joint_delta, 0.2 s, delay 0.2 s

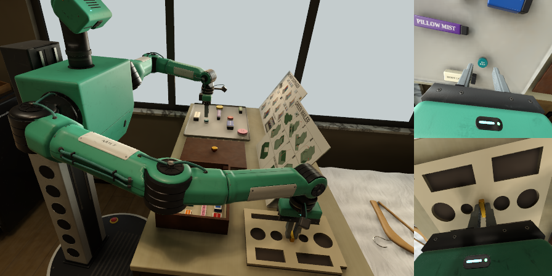R joints 84 16 -93 45 -90 82 -67, 791 -179 847, 0 1 -100, -99 -10 0, 11. L joints 116 100 -121 118 -97 87 25, 387 546 886, 0 0 -100, 11 -99 0, 45. Torso joints 586. Base. Camera 608 -749 1469, -14 86 -49, 98 19 4

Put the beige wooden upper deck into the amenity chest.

R543543509573510543513489 L500501501501500501500499 B500500500
